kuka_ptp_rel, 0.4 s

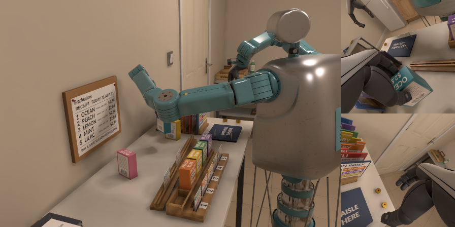R joints 129 24 -101 122 -96 98 -55, 430 -100 1084, 0 0 -100, 86 -50 0, 68, tips 15 5 124, 21 88 125, 4 88 125. L joints 77 52 -52 76 109 -99 -74, 501 307 1009, 0 -1 -100, 18 98 -1, 31, tips 15 -20 124, 21 -66 125, 4 -66 126. Torso joints 289. Base. Camera -479 1052 1406, 74 -60 -30, -63 -77 -3

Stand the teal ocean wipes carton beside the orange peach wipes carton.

R: PTP_REL {A1 -0.13, A2 -0.02, A3 -0.11, A4 0.04, A5 -0.14, A6 -0.08, A7 0.08}
R: GRIP(68.4)
L: PTP_REL {A1 1.19, A2 2.65, A3 -1.68, A4 6.36, A5 5.24, A6 -7.74, A7 -8.08}
L: GRIP(16.0)
SET_torso({t1 1.0})
